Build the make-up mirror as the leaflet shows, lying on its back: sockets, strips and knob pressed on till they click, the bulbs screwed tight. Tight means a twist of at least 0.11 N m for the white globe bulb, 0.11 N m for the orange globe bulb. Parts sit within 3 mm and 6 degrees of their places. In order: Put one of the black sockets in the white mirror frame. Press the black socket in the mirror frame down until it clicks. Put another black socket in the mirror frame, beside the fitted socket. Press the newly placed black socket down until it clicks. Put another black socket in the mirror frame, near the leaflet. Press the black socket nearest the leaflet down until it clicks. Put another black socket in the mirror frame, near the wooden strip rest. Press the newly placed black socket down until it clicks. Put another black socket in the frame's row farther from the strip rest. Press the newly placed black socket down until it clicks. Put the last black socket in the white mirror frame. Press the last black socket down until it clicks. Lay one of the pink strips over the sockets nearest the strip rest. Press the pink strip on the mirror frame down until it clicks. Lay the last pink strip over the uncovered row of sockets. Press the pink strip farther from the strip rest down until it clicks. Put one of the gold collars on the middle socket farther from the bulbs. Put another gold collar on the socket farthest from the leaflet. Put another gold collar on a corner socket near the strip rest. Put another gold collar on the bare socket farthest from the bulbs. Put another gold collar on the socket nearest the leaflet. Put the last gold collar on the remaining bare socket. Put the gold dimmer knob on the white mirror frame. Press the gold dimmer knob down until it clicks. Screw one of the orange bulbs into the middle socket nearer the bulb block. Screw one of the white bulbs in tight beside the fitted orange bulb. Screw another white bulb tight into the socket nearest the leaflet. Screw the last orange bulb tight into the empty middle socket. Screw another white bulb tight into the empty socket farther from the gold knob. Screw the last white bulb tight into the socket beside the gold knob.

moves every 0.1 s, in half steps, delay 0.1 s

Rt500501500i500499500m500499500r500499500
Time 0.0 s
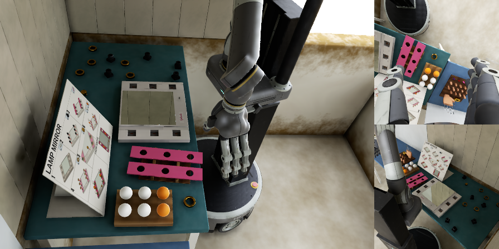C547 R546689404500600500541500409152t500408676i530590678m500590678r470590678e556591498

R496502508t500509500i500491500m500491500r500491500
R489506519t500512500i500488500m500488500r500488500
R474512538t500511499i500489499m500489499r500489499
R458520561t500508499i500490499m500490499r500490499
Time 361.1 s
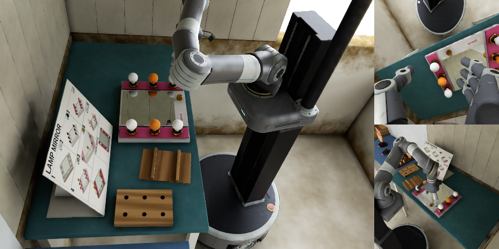C547 R523713547499600501463500407112t500434676i530565678m500569678r470565678e518653449

R510482494e502500498
R504494498
hold
hold
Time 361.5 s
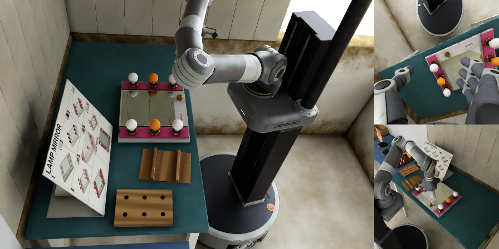C547 R526710546500600500463500407110t500433676i530565678m500566678r470565678e520651447

hold
hold
hold
hold
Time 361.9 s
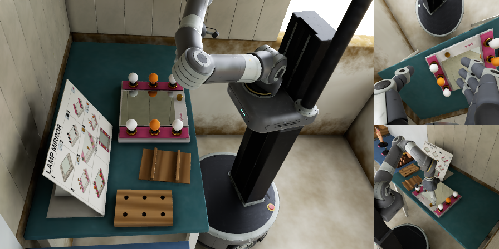C547 R526710546500600500463500407110t500433676i530565678m500566678r470565678e520651448

hold
hold
hold
hold
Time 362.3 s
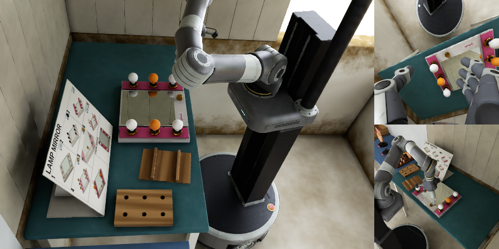C547 R526710546500600500463500407110t500433676i530565678m500566678r470565678e520651448

done
